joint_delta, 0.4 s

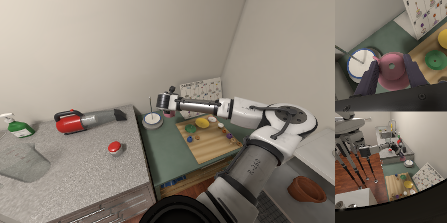R joints 45 108 -92 123 56 -69 -94, 785 136 265, 73 6 -68, 9 -100 0, 43. Torso joints 670. Base. Head 14 40. Camera 252 20 691, 74 18 -65, 23 -97 0

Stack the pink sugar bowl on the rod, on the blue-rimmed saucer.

R392493554384557480404490
